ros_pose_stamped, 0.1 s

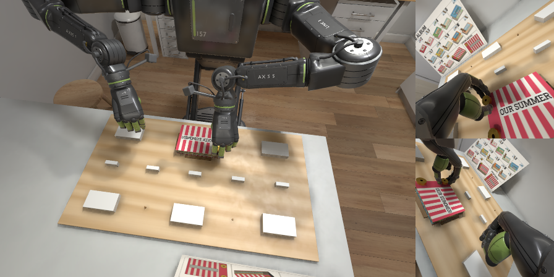R 420 -191 102, -1 0 -100, 88 48 0, 0, tips 21 44 80, 17 48 125, 6 43 74, -10 41 66, -22 39 60. L 436 53 56, -2 -1 -100, -99 -15 2, 19, tips 16 -29 125, 24 -63 125, 6 -64 125, -10 -40 66, -21 -39 59. Base. Camera 777 59 636, -54 -6 -84, -14 99 2
right_pose: {position: {x: 0.4199, y: -0.1908, z: 0.1020}, orientation: {x: -0.510, y: -0.860, z: -0.001, w: 0.004}}
right_gripper: {position: 0.0000}
right_thumb: {thumb_x: 0.0208, thumb_y: 0.0439, thumb_z: 0.0802}
right_index: {index_x: 0.0172, index_y: 0.0477, index_z: 0.1245}
right_middle: {middle_x: 0.0062, middle_y: 0.0432, middle_z: 0.0742}
right_ring: {ring_x: -0.0098, ring_y: 0.0406, ring_z: 0.0659}
right_little: {little_x: -0.0221, little_y: 0.0386, little_z: 0.0601}
left_pose: {position: {x: 0.4361, y: 0.0532, z: 0.0555}, orientation: {x: 0.757, y: -0.653, z: -0.007, w: 0.009}}
left_gripper: {position: 0.0191}
left_thumb: {thumb_x: 0.0156, thumb_y: -0.0291, thumb_z: 0.1246}
left_index: {index_x: 0.0241, index_y: -0.0626, index_z: 0.1252}
left_middle: {middle_x: 0.0065, middle_y: -0.0637, middle_z: 0.1251}
left_ring: {ring_x: -0.0099, ring_y: -0.0400, ring_z: 0.0659}
left_little: {little_x: -0.0210, little_y: -0.0392, little_z: 0.0595}
base: {forward: 0.0000, left: 0.0000, turn_left: 0.000}

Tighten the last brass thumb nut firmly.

right_pose: {position: {x: 0.4198, y: -0.1898, z: 0.1023}, orientation: {x: -0.510, y: -0.860, z: 0.000, w: 0.003}}
right_thumb: {thumb_x: 0.0208, thumb_y: 0.0440, thumb_z: 0.0798}
right_index: {index_x: 0.0167, index_y: 0.0481, index_z: 0.1244}
right_middle: {middle_x: 0.0062, middle_y: 0.0432, middle_z: 0.0741}
right_ring: {ring_x: -0.0098, ring_y: 0.0406, ring_z: 0.0667}
right_little: {little_x: -0.0221, little_y: 0.0386, little_z: 0.0600}
left_pose: {position: {x: 0.4349, y: 0.0548, z: 0.0566}, orientation: {x: 0.581, y: -0.814, z: -0.003, w: 0.008}}
left_gripper: {position: 0.0020}
left_thumb: {thumb_x: 0.0166, thumb_y: -0.0491, thumb_z: 0.1166}
left_index: {index_x: 0.0221, index_y: -0.0556, index_z: 0.1222}
left_middle: {middle_x: 0.0055, middle_y: -0.0567, middle_z: 0.1211}
left_ring: {ring_x: -0.0099, ring_y: -0.0400, ring_z: 0.0629}
left_little: {little_x: -0.0210, little_y: -0.0392, little_z: 0.0575}
base: {forward: 0.0000, left: 0.0001, turn_left: 0.000}
